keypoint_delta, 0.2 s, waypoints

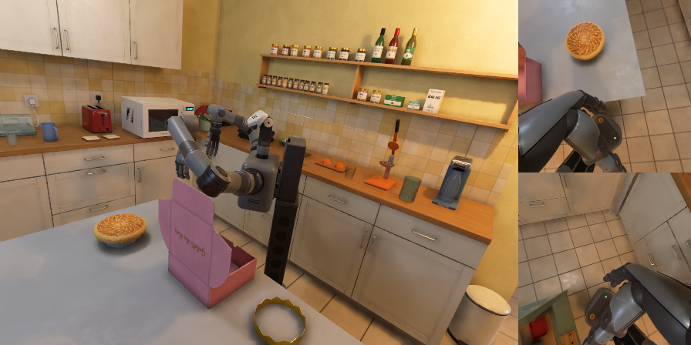R -242 448 1533, -14 76 -63, 5 64 76, 96, tips 17 -13 122, 29 106 123, 6 107 125, -18 107 121. L -285 442 1205, 9 71 70, 21 -70 68, 96, tips 17 13 122, 29 -106 123, 6 -107 125, -18 -107 121. Base. Camera 677, 4 34 94, 99 -13 0

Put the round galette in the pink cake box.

R499500500501500500500500500 L501500501498499500499499500 B507500570
